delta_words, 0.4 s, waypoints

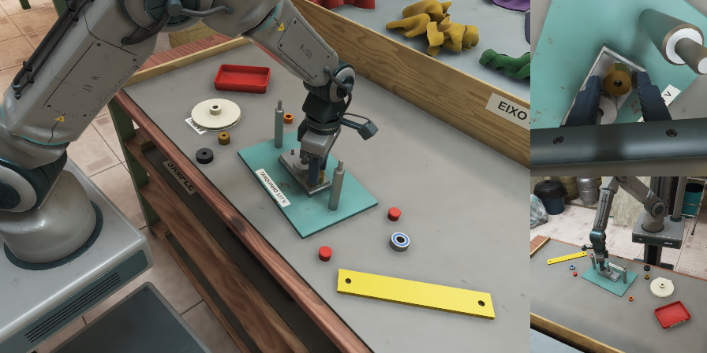R 112 588 611, 1 100 0, -43 1 -90, 37. Base. Camera 661, 0 70 71, 100 0 0

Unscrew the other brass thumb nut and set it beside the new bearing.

R up 1 cw 33 B500500500
